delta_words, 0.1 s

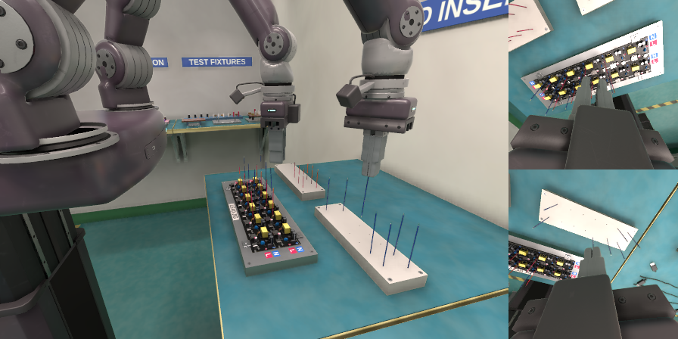R 207 155 410, 1 100 0, 71 -1 -70, 0. L 49 164 523, 0 100 0, -33 1 -95, 12. Base. Camera 326, -1 35 94, 100 2 0

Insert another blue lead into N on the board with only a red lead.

R left 43 up 6 away 28 tipaway 0 L right 20 down 6 away 48 tipaway 0 open 1 B500500500
